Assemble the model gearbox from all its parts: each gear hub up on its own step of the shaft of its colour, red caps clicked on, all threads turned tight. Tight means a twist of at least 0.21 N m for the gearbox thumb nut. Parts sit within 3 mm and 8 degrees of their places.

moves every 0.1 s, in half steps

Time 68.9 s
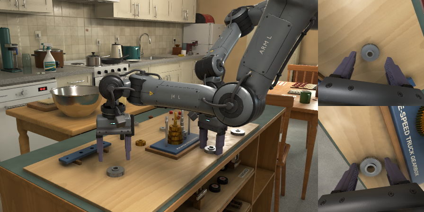C514 R548606491500600500437500578063e579494542 L468595447500600500401500484068e545541406

R500502500
hold
hold
hold
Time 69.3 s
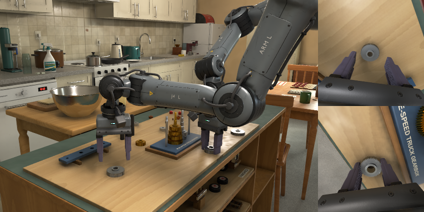C514 R548606490500600500437500578045e579494542 L468595447500600500401500484068e545541406

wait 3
R499492502
R499480502
R494460506
R487440511
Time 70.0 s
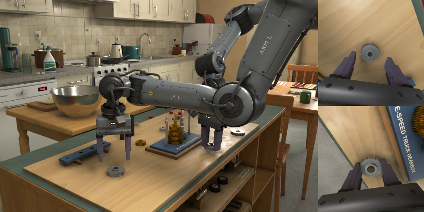C514 R548602491500600500437500578045e579491544 L468595447500600500401500484068e545541406

R481426521
R477420528
R471418534
R464420537500498500500
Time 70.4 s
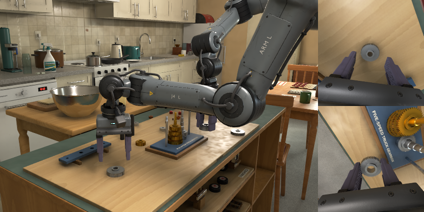C514 R543585497500600500437500578045e580480549 L468595447500600500401500484068e545541406

R461430542
R457442549
R454456554
R455470553500498500500
